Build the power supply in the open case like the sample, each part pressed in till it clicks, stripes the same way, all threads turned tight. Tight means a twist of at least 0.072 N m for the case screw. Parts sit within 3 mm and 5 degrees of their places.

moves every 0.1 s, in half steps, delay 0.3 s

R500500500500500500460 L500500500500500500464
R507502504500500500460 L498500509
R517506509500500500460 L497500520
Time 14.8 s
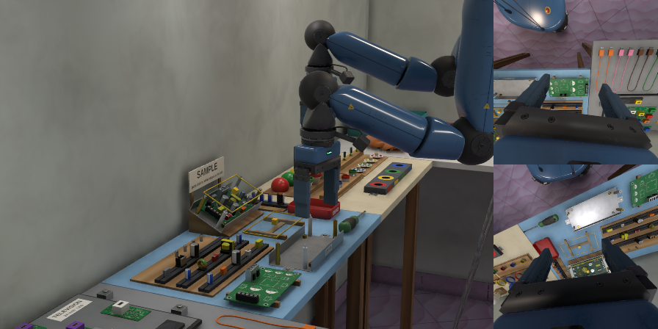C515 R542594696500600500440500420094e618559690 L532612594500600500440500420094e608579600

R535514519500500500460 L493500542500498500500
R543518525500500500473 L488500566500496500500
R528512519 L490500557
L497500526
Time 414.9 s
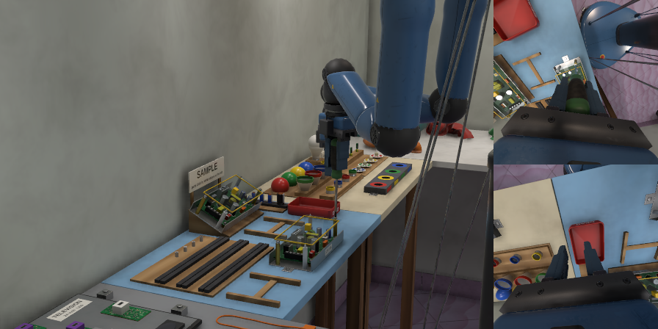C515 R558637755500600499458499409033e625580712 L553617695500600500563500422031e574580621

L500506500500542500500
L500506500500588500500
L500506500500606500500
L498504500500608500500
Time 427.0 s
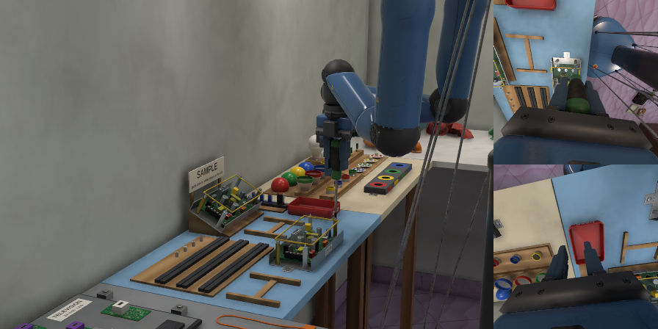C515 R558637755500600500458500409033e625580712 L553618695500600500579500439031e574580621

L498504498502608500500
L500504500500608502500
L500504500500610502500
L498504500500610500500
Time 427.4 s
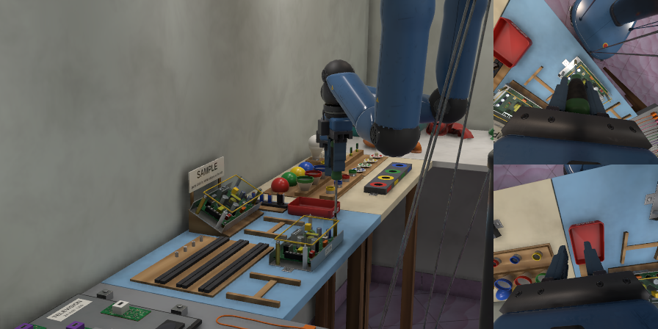C515 R558637755500600499458499409033e625580712 L553618695501600500510500401031e574580621

L498504500500610500500
L498504502500610500500
L498504502500610500500
L500504502500610502500
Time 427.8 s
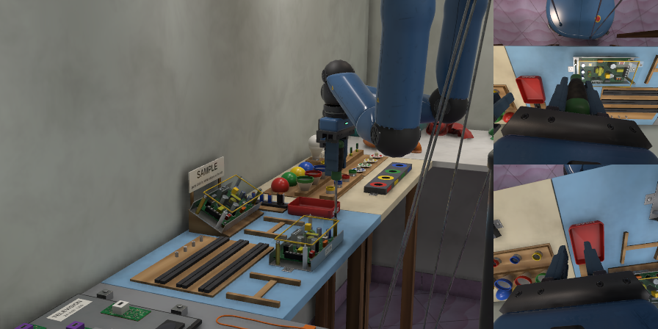C515 R558637755500600499458499409033e625580712 L553618695500600500434500425031e574580621

L500504500502608502500
L498504500502610500500
L498504502500610500500
L502504502500610502500
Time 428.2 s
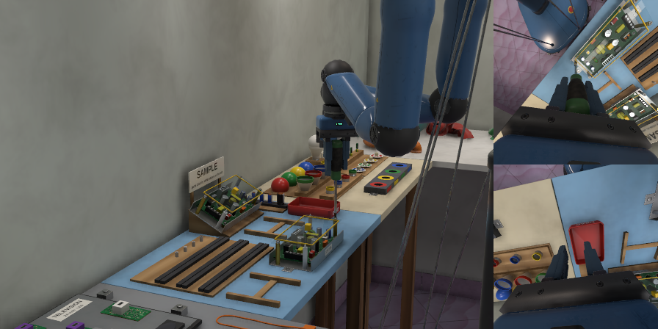C515 R558637755500600500458500409033e625580712 L553618696500600500400500498031e574580622

L502504500502610502500
L500504500502610500500
L500504502500608500500
L500504502500610500500
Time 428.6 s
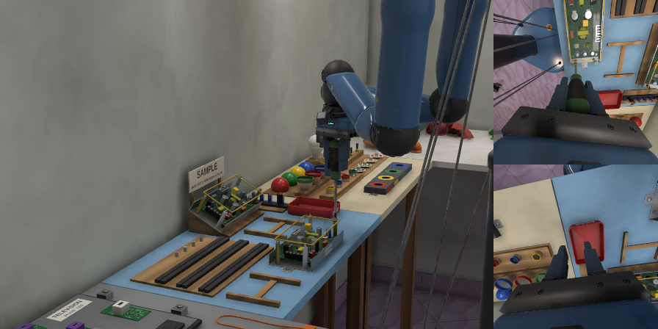C515 R558637755500600500458499409033e625580712 L554618696500600499431501573031e574580622

L500504500502610500500
L500502498502610500500
L500502498502602500500
L500502502500564500500
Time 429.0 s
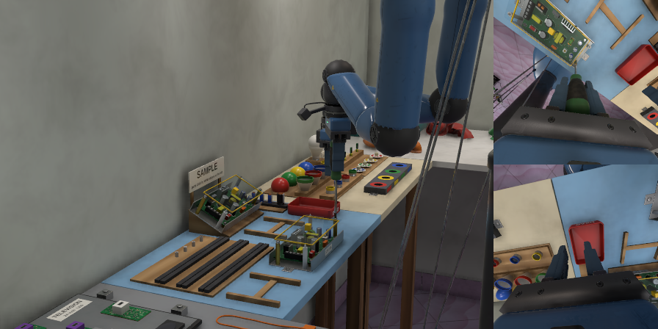C515 R558637755500600500458500409033e625580712 L554618696500600499507501600031e574580622

hold
hold
L500502500502502500500
hold
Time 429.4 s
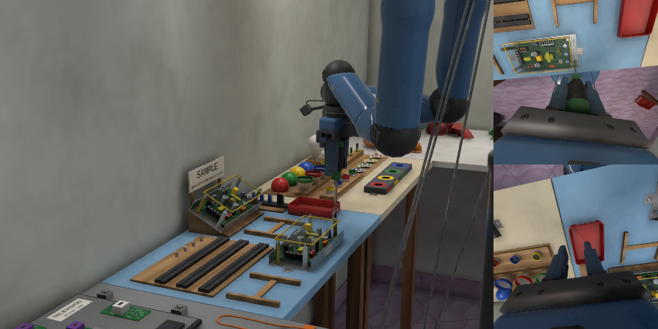C515 R558637755500600499458499409033e625580712 L554618696500600500568500573031e574580622

hold
L500498500
L500496502500492500500
L500496502500454500500
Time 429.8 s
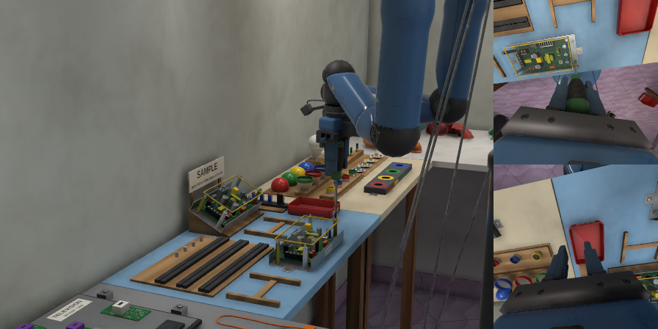C515 R558637755500600499458499409033e625580712 L554618696500600500569500572031e574580622

L500496500502414500500
L498498498502396500500
L498500500500394500500
L500500502498392500500
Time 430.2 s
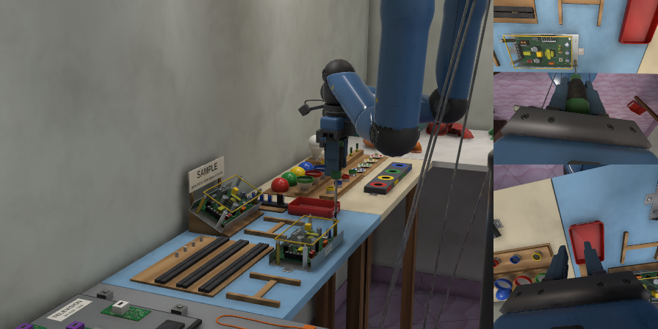C515 R558637755500600499458499409033e625580712 L554618696500600500550500587031e574580622

L500498500500392500500
L498498500500392500500
L500500500500392500500
L500500498500392500500
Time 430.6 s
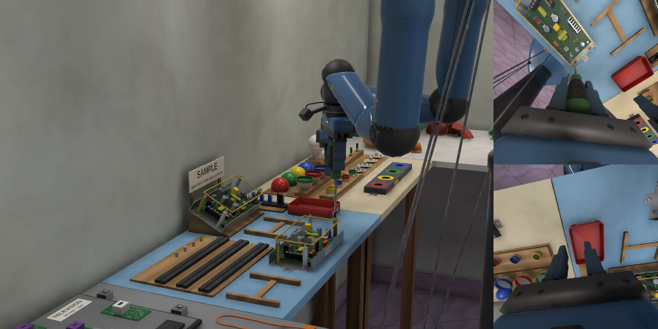C515 R558637755500600499458500409033e625580712 L553618696500600500470500595031e574580622

L500500498500394500500
L500500500500394500500
L500498500500392500500
L500498500500392500500
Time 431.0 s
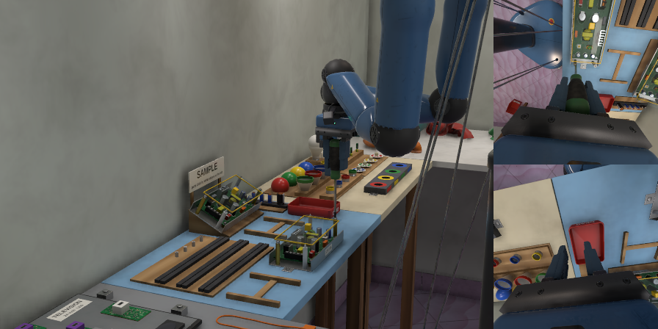C515 R558637755500600499458499409033e625580712 L553618696500600500409500542031e574580622

L500500498500392500500
L502500498500392500500
L502500498500392500500
L500498500500392500500
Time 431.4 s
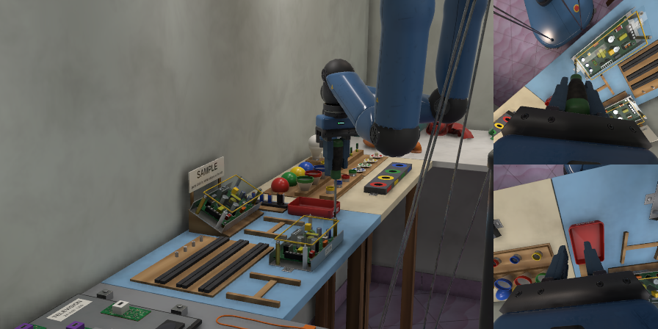C515 R558637755500600499458499409033e625580712 L553618696500600500407500462031e574580622

L500498500500392500500
L500500500500394500500
L502500500500394500500
L502498500500392500500
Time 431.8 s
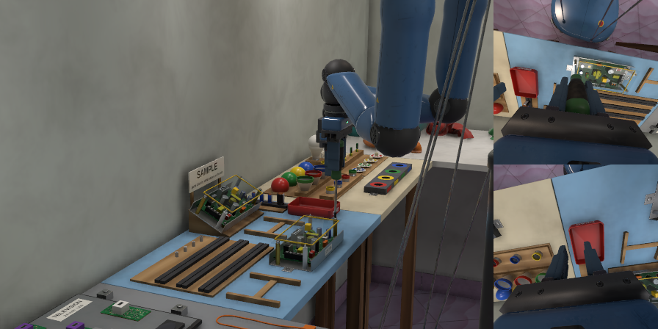C515 R558637755500600499458499409033e625580712 L553617695500600500466500406031e574580621

L500498500500392500500
L500500500500392500500
L502500500500400500500
L502504500500438500500
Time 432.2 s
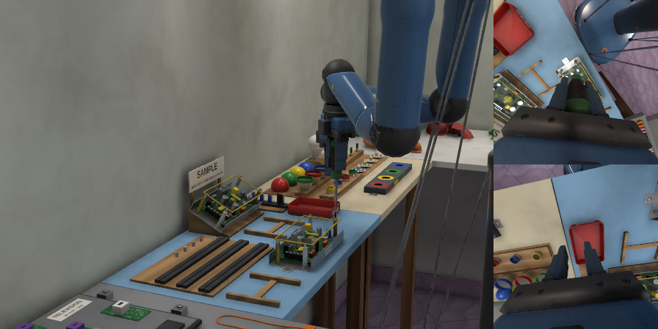C515 R558637755500600499458499409033e625580712 L553618695500600500546500411031e574580621

L500506500500486500500
L500506500500540500500
L500506500500580500500
L500506500500598500500
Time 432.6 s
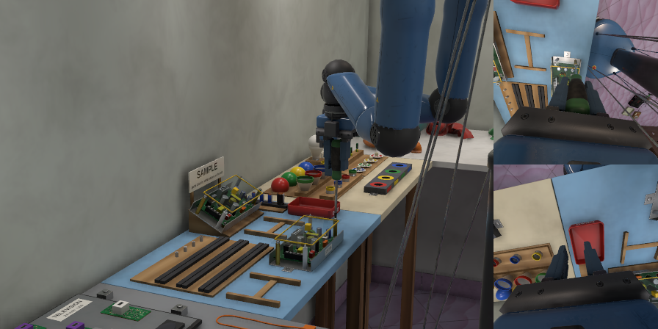C515 R558637755500600499458499409033e625580712 L554618695500600500587500451031e574580621

L500504500500602500500
L498504498502602500500
L498504498502602500500
L498504500500602500500
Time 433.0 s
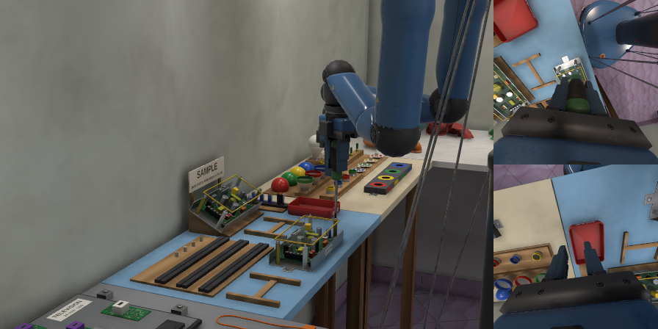C515 R558637755500600499458499409033e625580712 L554618695500600500545500411031e574580621

L498504500500600500500
L498504500500600500500
L498504502500602500500
L500504500500602502500
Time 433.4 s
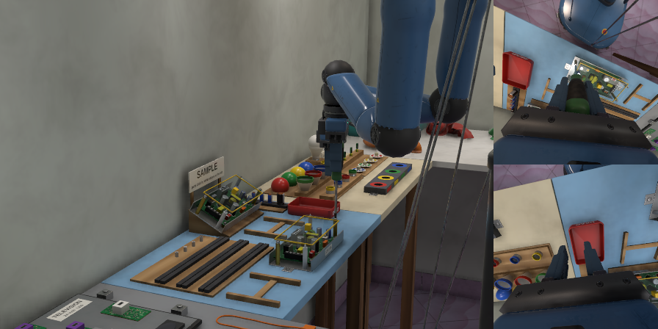C515 R558637755500600500458500409033e625580712 L553618695500600500470500405031e574580621

L500504502500602502500
L498504502500602500500
L498504502500602500500
L498504500502602500500
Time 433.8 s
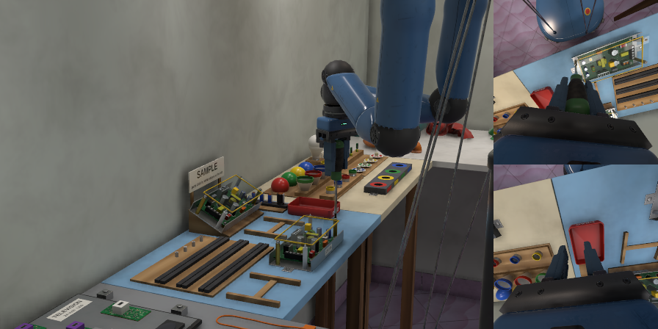C515 R558637755500600499458499409033e625580712 L553618695500600500412500452031e574580621

L498504500502596500500
L500504500502574502500
L500504500502552502500
L498504502500544500500
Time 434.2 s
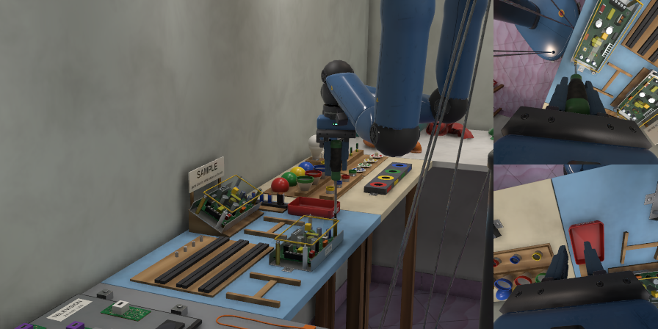C515 R558637755500600499458499409033e625580712 L553618696501600500403501526031e574580622

L498504502500538500500
L500504500502524502500
hold
L500504500
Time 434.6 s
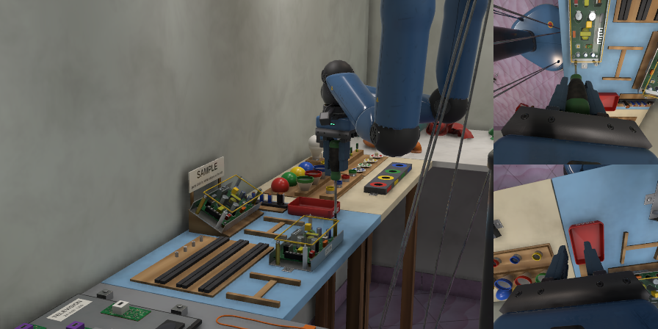C515 R558637755500600500458500409033e625580712 L553618696501600499421501561031e574580622

hold
L498504502500506500500
L498504502500530500500
L498504502500552500500
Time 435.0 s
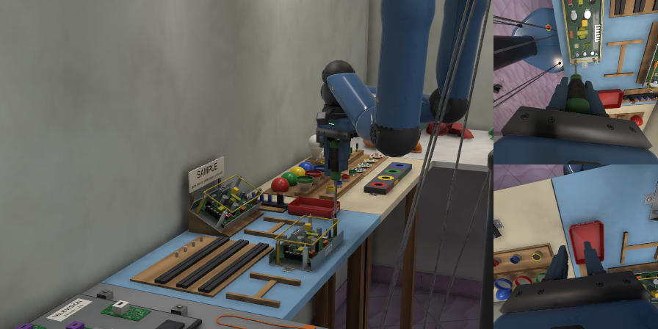C515 R558637755500600500458500409033e625580712 L554618695500600500425500566031e574580621

L498504500502538500500
hold
L500504500502504502500
hold
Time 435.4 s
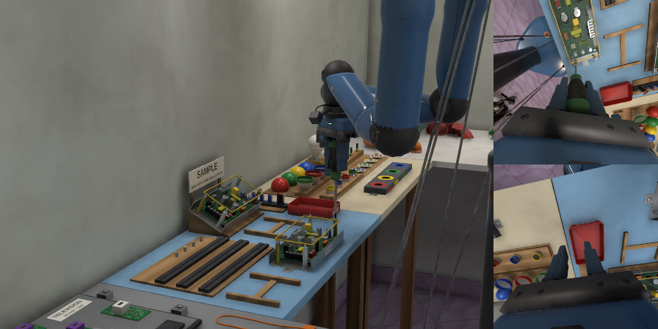C515 R558637755500600499458499409033e625580712 L553618696501600499443501582031e574580622

L498504502500506500500
L498504502500522500500
L502504500502536502500
L502504500502526502500
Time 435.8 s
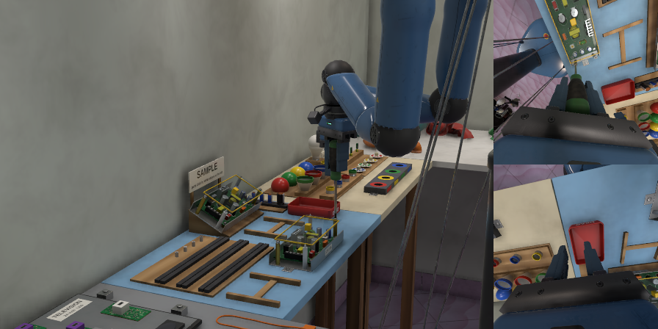C515 R558637755500600500458500409033e625580712 L553618696500600500445500583031e574580622

hold
hold
L498500500502498500500
L498494502500492500500
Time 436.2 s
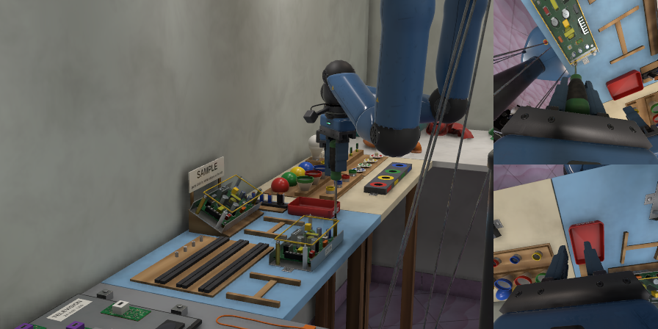C515 R558637755500600499458499409033e625580712 L554618696500600500459500591031e574580621

L498486502500488500500
L498482502500484500500
L500488500500468500500
L500496498500450500500
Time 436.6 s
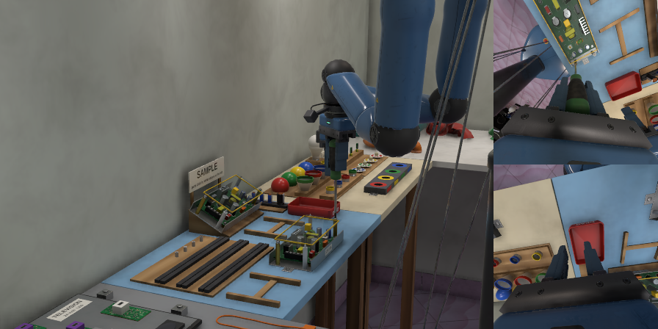C515 R558637755500600499458499409033e625580712 L553617696500600500455500590031e574580622

L502498498500442500500
L500498500500446500500
L500500500500466500500
hold
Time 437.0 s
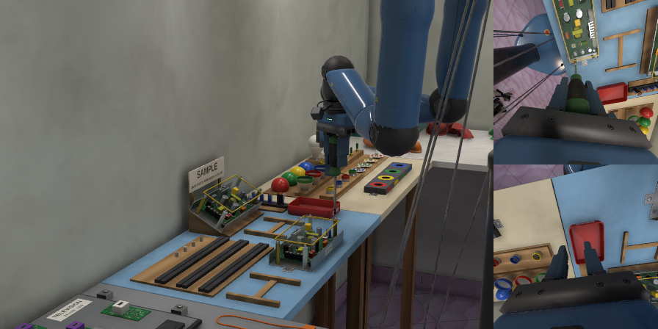C515 R558637755500600499458499409033e625580712 L553615696500600500431500573031e574580622

hold
hold
L499496496502498500500
L502494498502494502500
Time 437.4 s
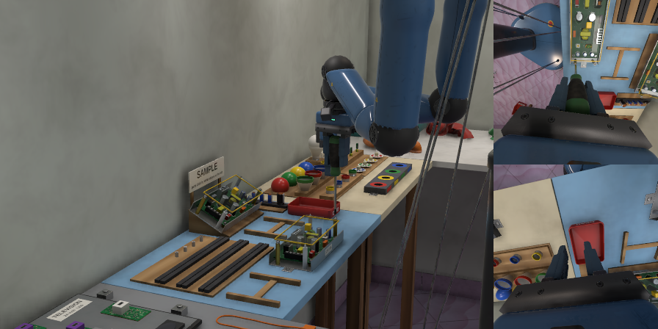C515 R558637755500600499458499409033e625580712 L553615696500600500418500557031e574580622

L500494498502490502500
R500500500500500500513 L496496499500488500500
R497500496498502498500 L492498499500482500500
R494498491493506497500 L486500500500474500500
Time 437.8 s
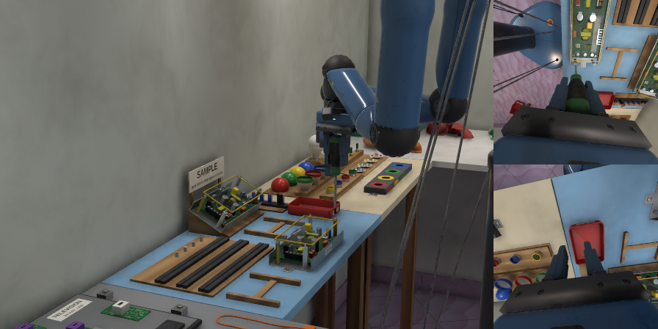C515 R558637755500600499458499409033e625580712 L553615695500600501416499554031e574580622

R491496483485512495500 L482500499500468500500
R488494478479516494500 L482500499500466500500
R485492472476520492500 L482500501500466500500
R482492469474522490500 L482500501500466500500
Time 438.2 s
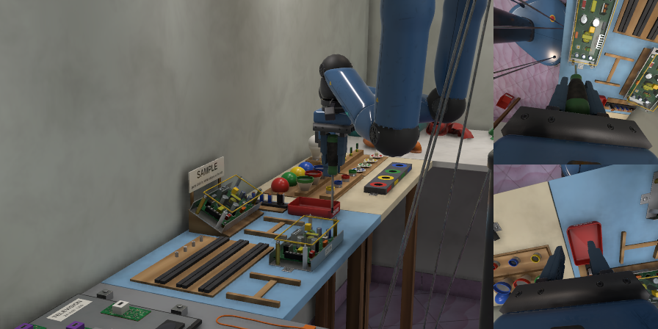C515 R557637753502600496455497411046e624580712 L551615695500600501408499539031e574580622

R482492469472522489500 L482498499500466500500
R483492471472522491500 L482498499500466500500
R480490469472522491500 L482500501500464500500
R480490469472522491500 L482500501500464500500
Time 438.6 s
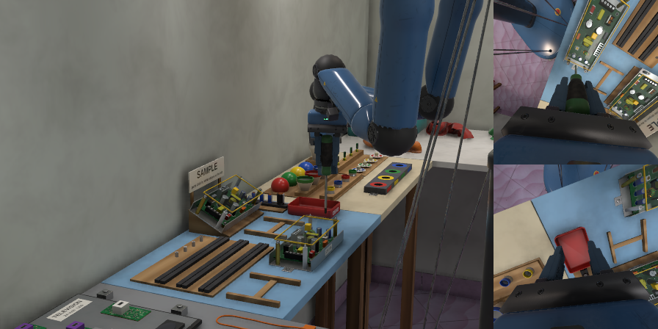C515 R554635747506597476441484421046e618579717 L547615695500600501401499513031e573580623

R480490469474520490500 L482500499500466500500
R480490469474520490500 L482500499500466500500
R480490469472522491500 L482498499500466500500
R481488471472522491500 L482498499500466500500
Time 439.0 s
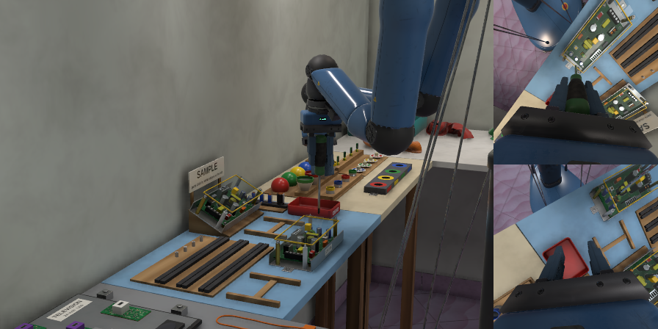C515 R549633740508589455427474436046e612577721 L542615695500600501401500486031e572580624

R481488471472522491500 L482500501500466500500
R479488471474522490500 L482500501500466500500
R481490471474522490500 L482500499500464500500
R479488471472522491500 L482498499500464500500
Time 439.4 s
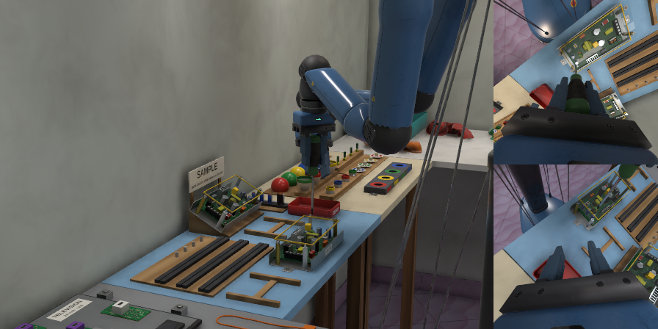C515 R545631733505577436416469455046e607576725 L538615695500600501408500460031e571580626

R479488471472522491500 L482498499500466500500
R479488471472522491500 L482500499500466500500
R477488472474522490500 L482500499500466500500
R477486474474522490500 L482498501500466500500
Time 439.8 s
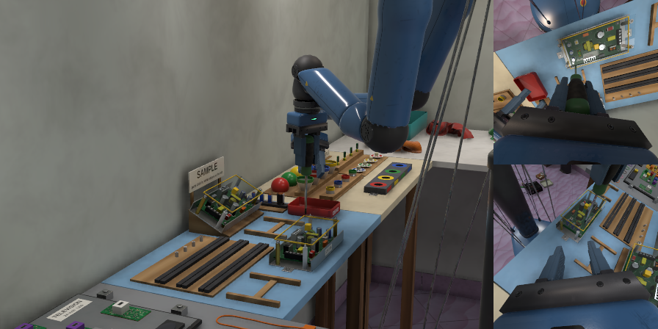C515 R540628727499561421408469477046e605575727 L534615695500600501423500437031e570579627

R477486474472522491500 L482498501500466500500
R477488474472522491500 L479500497500466500500
R477488474474522490500 L459498497500474500500
R477488474474522490500 L441496498500484500500
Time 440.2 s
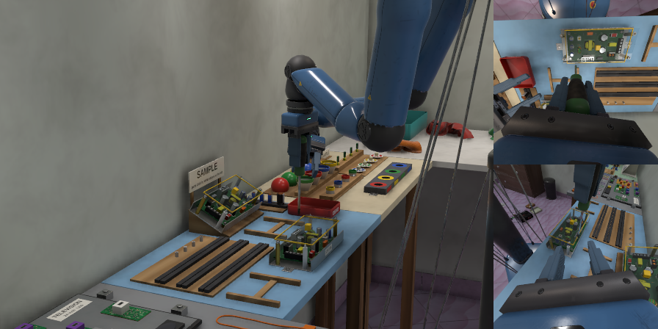C515 R535626720489544411403474499046e603574728 L530615695500600500442500418031e568579629

R477488475472522491500 L447496497500492500500
R476488478472522491500 L465498498
R477488475474522490500 L484498499
R477488472474522490500
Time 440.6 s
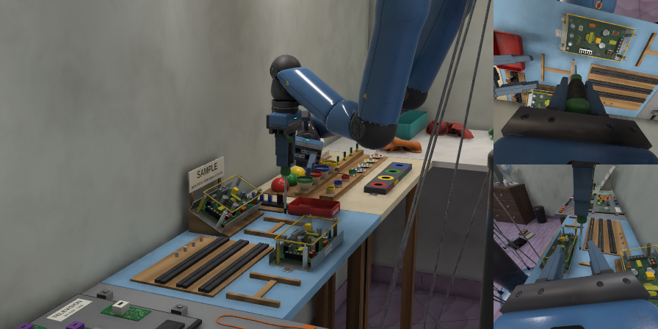C515 R530623715476526407403484520046e604574728 L520615695500600500457500410031e565578631

R472490456479518494500
R465492441485512496500
R467496437491506497500
R474500442
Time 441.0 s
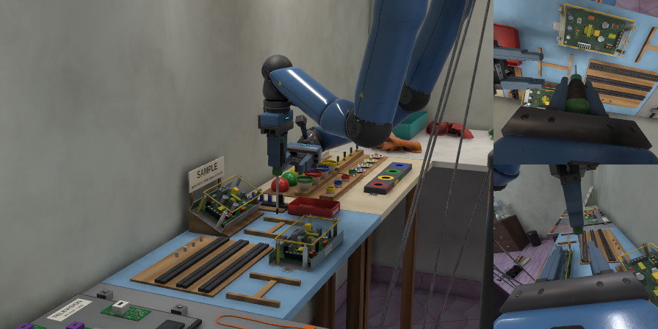C515 R524621708462510408408497538046e605575725 L517615695500600500458500409031e563578633

R480500457
R487500472
R493500485
hold
